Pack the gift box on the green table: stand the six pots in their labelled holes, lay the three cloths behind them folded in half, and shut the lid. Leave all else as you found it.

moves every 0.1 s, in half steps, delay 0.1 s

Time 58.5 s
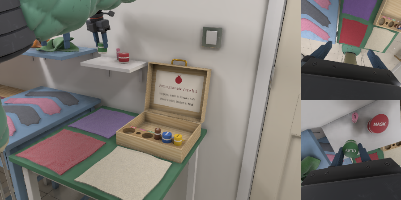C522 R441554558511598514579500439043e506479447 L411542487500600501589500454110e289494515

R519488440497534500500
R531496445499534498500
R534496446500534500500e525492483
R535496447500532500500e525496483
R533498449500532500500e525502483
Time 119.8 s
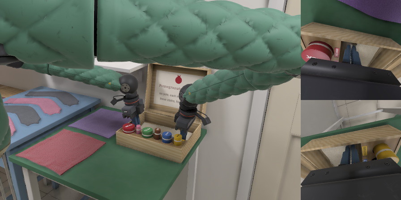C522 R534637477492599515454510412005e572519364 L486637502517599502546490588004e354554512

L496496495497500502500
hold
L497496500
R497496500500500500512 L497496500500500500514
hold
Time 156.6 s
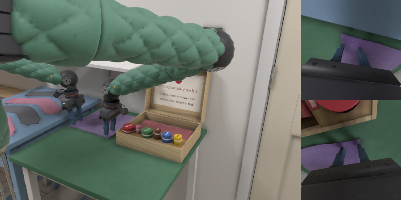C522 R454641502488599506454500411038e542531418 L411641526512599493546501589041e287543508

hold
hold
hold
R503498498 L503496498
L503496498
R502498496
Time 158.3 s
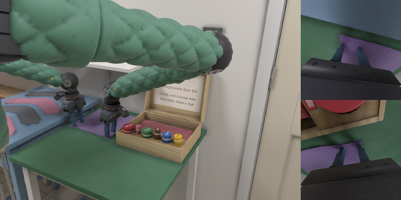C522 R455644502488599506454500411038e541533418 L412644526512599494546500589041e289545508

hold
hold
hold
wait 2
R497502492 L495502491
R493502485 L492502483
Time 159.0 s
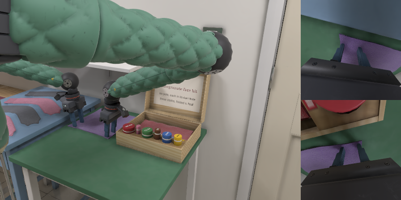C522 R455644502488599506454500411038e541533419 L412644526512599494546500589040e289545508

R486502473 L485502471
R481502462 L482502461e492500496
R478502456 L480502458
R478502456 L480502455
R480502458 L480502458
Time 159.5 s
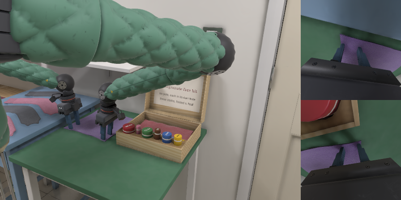C522 R452644497488599507454501411038e542533417 L409644520513599494546499589039e285544507

R480502458e497504502 L481502459
R481502459e497504502 L482502461
R481502459 L481502459
R481502459 L480502458
R480502458 L480502458
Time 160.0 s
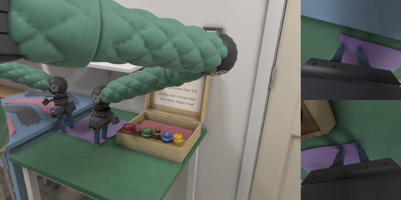C522 R446644486488599507454501411038e544533415 L403644510513599494546499589039e279544504

R480502458 L480502458
R480502458 L481502459
R481502459 L481502459
R481502459 L481502459
R480502458 L481502459e492500496
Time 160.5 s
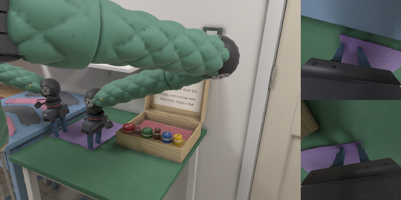C522 R441644477488599507454501411038e545535414 L398644501513599494546499589039e274544502

R481502459 L481502459
R480502458e496510501 L480502458
R481502462e495506504 L482502461
R484502469 L485502468
R491502479 L491502479
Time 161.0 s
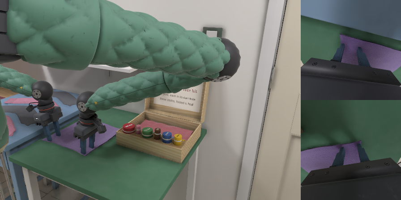C522 R437644469488599507454501411038e545536413 L394644492513599494546499589039e270544499

R495502486 L495502486
hold
hold
hold
R498490494 L499490496
R500480497 L502480499
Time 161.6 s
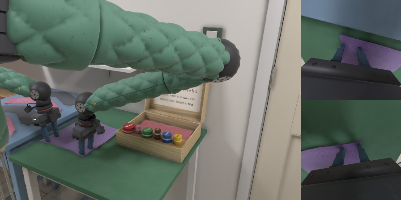C522 R436644467488599507454501411038e545537412 L393644490513599494546499589039e269544499

R509476511 L508476514
R518478526 L512478529
R524488537 L515486539
R526494543 L518494546
R527496545e496486511 L520496548
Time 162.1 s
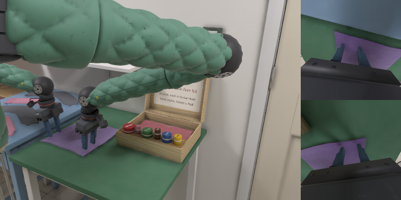C522 R438640470488599506454500411038e546534412 L394640495512599494546500589040e270542500

R529494543 L520494548
R529494543 L517494548e531496517
R528496542 L517496545
R521496530 L515496532
R512498516 L509496518
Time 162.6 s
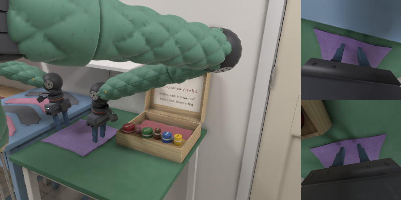C522 R446639484488599506454500411038e546530414 L400639509512599494546500589040e275541503

R505498506 L503496508
hold
hold
hold
R500502497 L500502497
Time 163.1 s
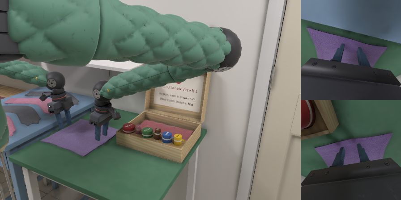C522 R448639487488599506454500411038e545530414 L401639512512599494546500589040e276541504

R502506496 L500506497
R502510496 L500510497
R500514497 L500512497
R500516497 L499514496
R500514497 L499514496
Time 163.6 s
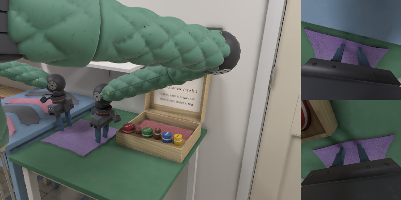C522 R448643487488599506454500411038e545532414 L401642512512599494546500589040e277542504

R502510496 L499510496
R502504496 L500506497
hold
hold
hold
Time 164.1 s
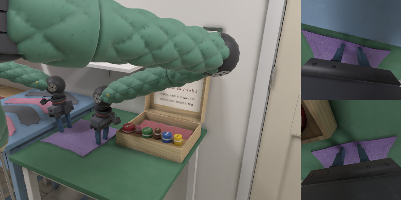C522 R448644486488599507454500411038e545533414 L401644512512599494546500589040e277543504

hold
R500502497500500500495 L500502497500500500493
hold
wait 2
R502502496498500501492 L500502497500500500493
hold
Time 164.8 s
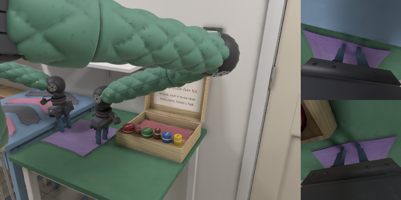C522 R448644486488599507454500411034e545533414 L401644512512599494546500589033e277543504

R502504496500500500500
hold
R500502497500500500493 L500504497500500500493
hold
hold
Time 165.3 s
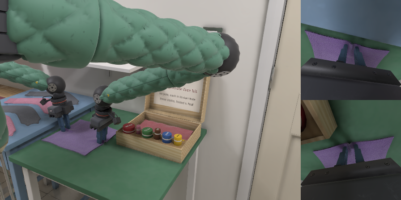C522 R448644486487599506454500411021e545533414 L401644512512599494546500589021e277543504

hold
R502504496500500500493 L500502497500500500492
hold
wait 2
R502504496500500500492 L500504497501500502493
R500504497500500500492 L500504497501500502493
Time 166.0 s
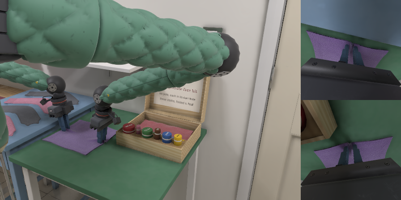C522 R448644486487599506454500411015e545533414 L401644512512599493546500589015e277543504

hold
hold
hold
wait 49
R502488496 L500488497
R502470496 L500470497
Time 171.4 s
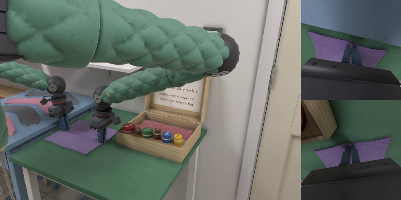C522 R448644486488599506454500411006e545533414 L401644512512599494546500589007e277544504

R502448499e505470504 L500448497
R500430497 L499428496
R499422496 L500422497e495470506
R499424496 L501424494e498472507
R502424499 L500422497e498470507
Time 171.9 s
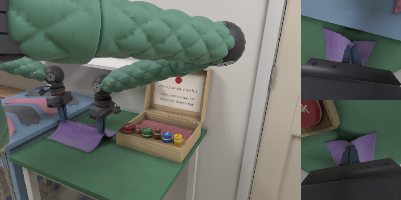C522 R448631486487599506454500411005e547525413 L401631512512599494546500589006e274538504

R500426497 L500426497e496474505
R504426495502500499500 L505426496502500499500e499476506
R505428491 L507428492503500498500e498480504
R509424488503500498500 L509424488503500498500e502476506
R509428485505500496500 L509428485506500498500
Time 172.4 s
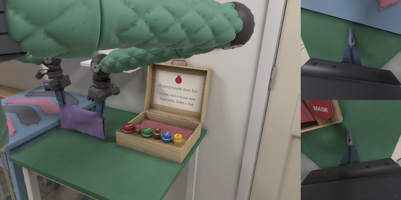C522 R449610486488599507454501411005e551513411 L401610511513599495546498589006e271530504

R510426487508500497500 L510426487506500498500
R512432486506500498500 L512430486506500498500
R529448482503500498500 L529446482
R548466478503500498500 L547466476503500498500
R562480475506500498500e531484448 L563478474506500498500
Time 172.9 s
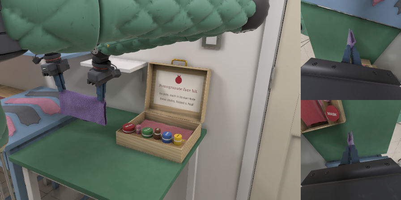C522 R451594483490599512454506411005e556503404 L404594508515599500546493589006e272524506

R566486471 L569484472506500498500e570506532
R569486472503500498500 L568486470e575506531
R566486471503500498500 L563486471503500498500e571508526
R566486471505500496500 L566486471505500496500
R568486473505500496500 L568486473506500498500
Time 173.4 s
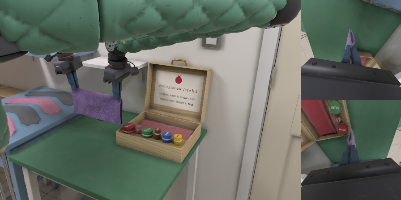C522 R470589476493598516454511412005e565499387 L423589501517598504545489588006e288525513

R568486473503500498500 L569486472506500498500
R568488473503500498500 L569486472505500496500
R570490479505500496500e519500440 L570490479505500496500
R572492485505500496500e515498445 L570494486
R571494490503500498500e513502449 L568494490503500498500
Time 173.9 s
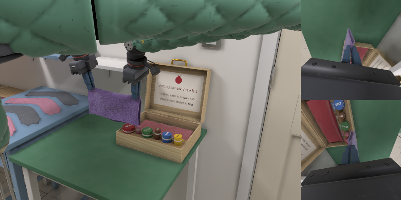C522 R489586469495598520455516412005e572498367 L442586494519598508545484588006e308527518

R571496493504500499500e510506451 L569496492505500496500
R571496493506500498500e510504451 L569496492506500498500e580504509
R571492493505500496500 L571494493506500498500e581500506
R569494492505500496500 L569494492505500496500
R566496494505500496500 L568496493505500496495
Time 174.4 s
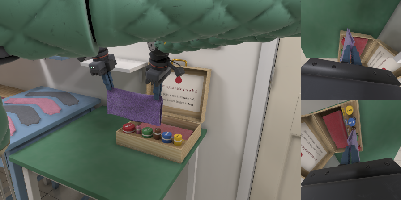C522 R509585467497597524455520413005e576497350 L462585492521597512545480587006e329528521

R566496500505500496500 L566494500505500496500
R561496511505500496500 L561494511505502496500
R556496530505500496500 L555496531505500496500
R548494549e497496532 L548496549505500496500
R543496555503500498500e496496541 L543498555505500496500
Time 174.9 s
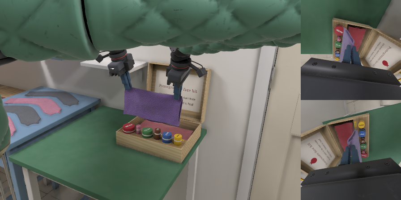C522 R527585469499596528456525414005e577499342 L480585494523596516544475586004e345528520

R541498556505500496500e494502545 L541500556505500496500
R536510556506500498500e494512545 L536510553506500498500
R531518557506502498500e491516557 L531518557506500498500
R529524556505502496500e491518557 L528522559506500495500
R525526559506500495500e489518561 L527526558506500495500
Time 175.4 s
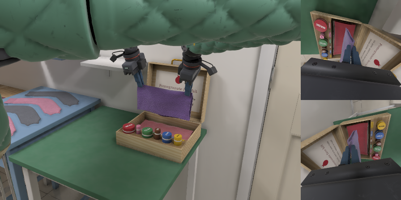C522 R539588485500595532456528415005e576499351 L491588510525595519544471585004e353529519

R523534553 L524536550505500496500
R519542541505500496500 L519542541506500498500
R513554530 L512554531
R509556521504500499500 L510558523503500498500
R504544512 L505544514
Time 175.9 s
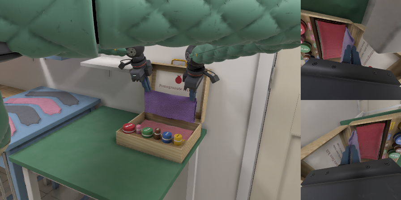C522 R546599498503594535457533416005e574504363 L498599523527594523544467584004e357533518

R501524507502500499500 L501524507
R500506503 L497508502502500499500
hold
hold
hold
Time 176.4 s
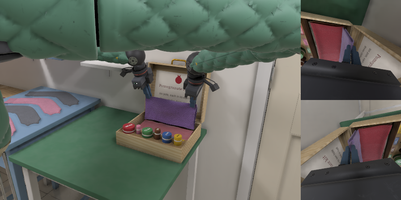C522 R547607500503593536457534416005e573508365 L499607525527593524543466584004e358537517

hold
R497498500
R494498499 L497496500
R493496501 L496496501
hold
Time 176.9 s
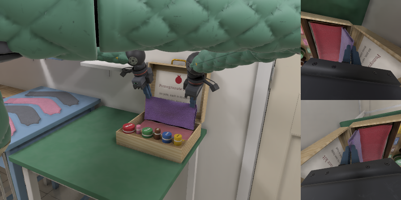C522 R547607500503593536457534416005e573508365 L499607525527593524543466584004e358537517

hold
L496496498
hold
hold
hold
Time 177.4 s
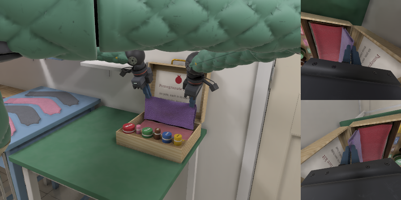C522 R546607501503593536457534416005e573508366 L499607525527593524543466583004e358537517

hold
hold
hold
hold
hold
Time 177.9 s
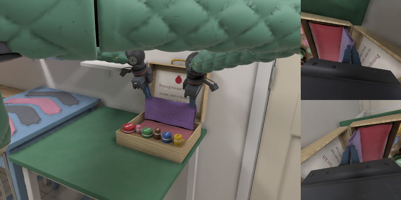C522 R546607501503593536457534416005e573508366 L499607525527593524543466583004e358537517

hold
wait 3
R495502494 L496502495
R491510489 L493510491500500500500
R489518483498500501500 L489518483498500501500
R488522479497500502500 L488522479
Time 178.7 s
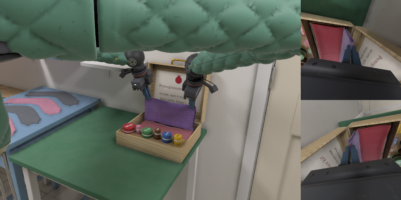C522 R546608499503593536457534416005e573509365 L498608525527593524543466584004e357537516

R486524475497500502500 L486524475496500501500
R485524474496500501500 L484524472494500502500
R482522474494500502500 L484524472495500504500
R482520474494500502500 L484522472497500502500
R484522472494500502500 L485522474494500502500
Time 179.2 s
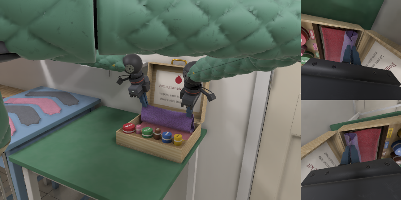C522 R542616493501595532456529415005e573512363 L495616518525595520544471585004e356541516

R485522474492500503500 L485522474492500503500
R484522472494500505500 L484522472492500503500
R485522474495500504500 L484522472494500502500
R485522474492500503500 L485524474492500503500
R485524474490500503500 L485524474491500505500
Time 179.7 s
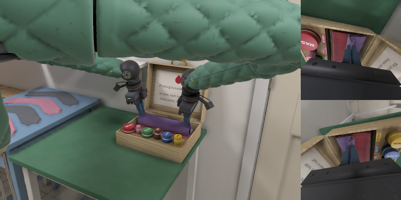C522 R538623486498596527455523414005e573514361 L491622511523596514545477586004e354545515

R485526474489500506500 L486526475489500506500
R485528474488500507500 L485526474488500507500
R484522472486500505500 L485522471488500507500
R484518472488500504500 L485518471486500505500
R487512477491500505500 L487512477489500506500
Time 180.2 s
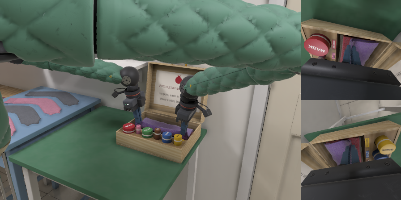C522 R535630479493598516454511412005e573517362 L488630504517598504546489588004e354550513

R491506485 L490506487
R495500494497500502500 L495500494498500501500
L495500496
R497496500
hold
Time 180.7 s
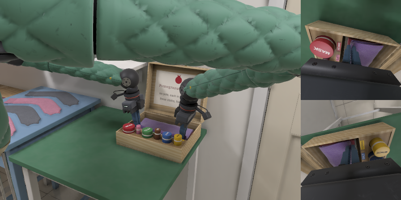C522 R534632476490599512454506411005e573518362 L486632501515599500546493589004e354551512

hold
hold
hold
R499494498
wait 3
R496498498502500499512 L497496500499500498514
hold
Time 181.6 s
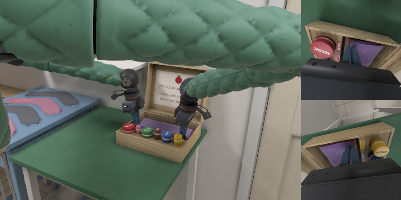C522 R534632476490599512454506411005e573518362 L486632501515599500546493589004e354551513

hold
hold
hold
hold
R497488500497500500500 L499488498
R497476500 L499478498498500501500
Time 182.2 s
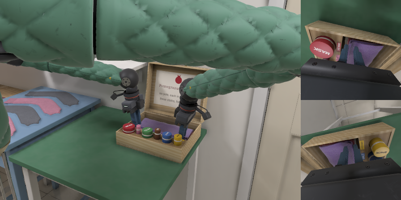C522 R534632476490599513454507411017e573518362 L486632501515599500546493589018e354552512

R497466500 L496466498
R499460498498500501503 L496460498498500501503
R498454497 L495456496
R495454496498500501506 L495456496498500501505
R494456495 L493456498
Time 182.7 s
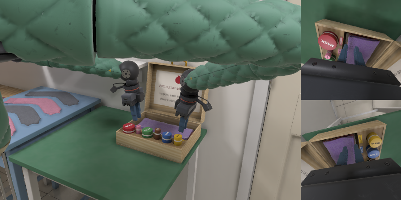C522 R533623476490599511454505411020e574515360 L486623501515599499546494589020e353548514

R494458495497500500503 L492458496498500501503
R494458495 L489458496
R494458495498500501500 L490460497498500501500
R495468496 L493468498
R496480498 L495480496
